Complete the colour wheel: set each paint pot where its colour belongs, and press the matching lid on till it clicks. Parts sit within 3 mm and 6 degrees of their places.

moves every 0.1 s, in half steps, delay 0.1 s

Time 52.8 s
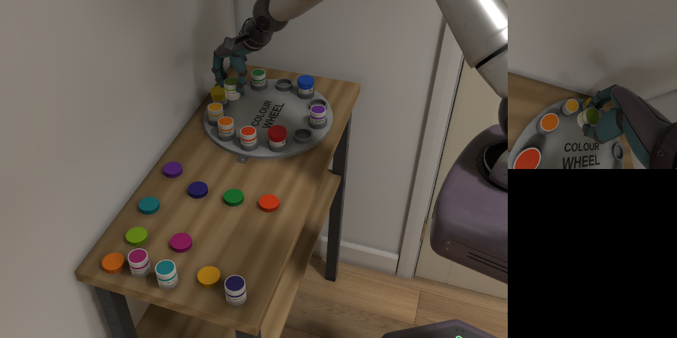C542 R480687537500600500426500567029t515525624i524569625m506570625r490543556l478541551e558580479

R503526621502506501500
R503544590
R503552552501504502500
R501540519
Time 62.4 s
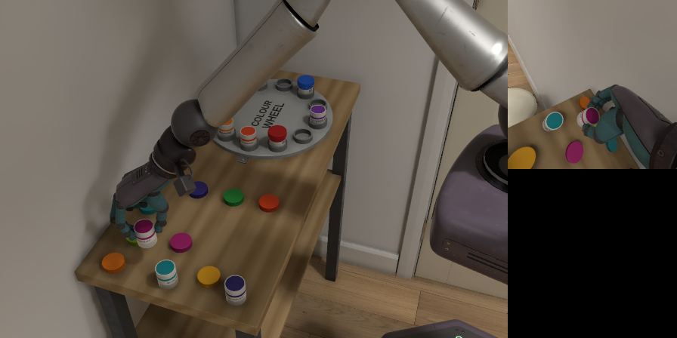C542 R444691426500600500401500484029t515525624i524570625m507569625r490540562l479540556e535577447

R585488593500520500500
R587496594500520500500r500501497l500501498
R587498594500520500500
R586498596501520498500
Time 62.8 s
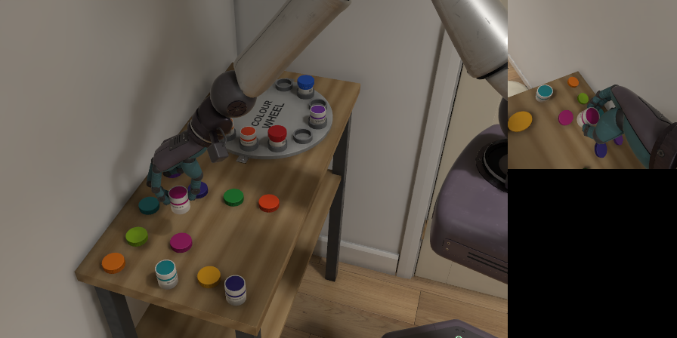C542 R460687444499600500400499497029t515525624i523569625m507569625r491540558l479541553e545568451

R586498596501520498500r499501499l500500499
R584498595500520500500
R587500594500520500500
R585498593500520500500t500513497r500502499
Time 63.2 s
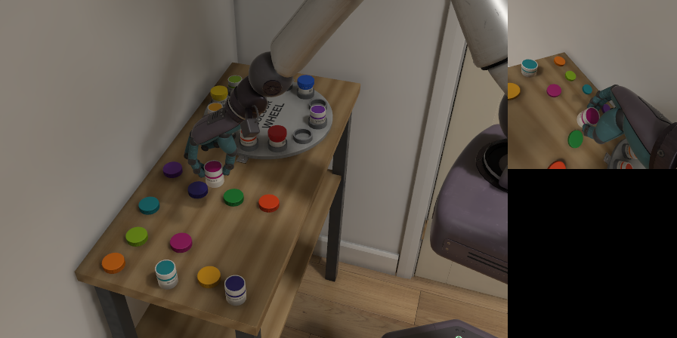C542 R475687462500600500401500510029t515525624i523569625m507569625r490541557l478542551e555564457

R587500594500520500500
R584498595500518500500
R584498595500518500500
R586498596501520498500
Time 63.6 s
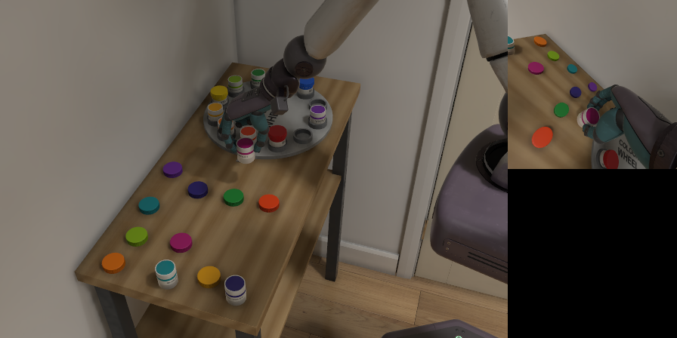C542 R490687479500600500403499522029t515525624i523569625m507569625r490543556l478541551e566562464

R587498594500520500500
R585500593500520500500
R585502593500520500500
R581514590500520500500
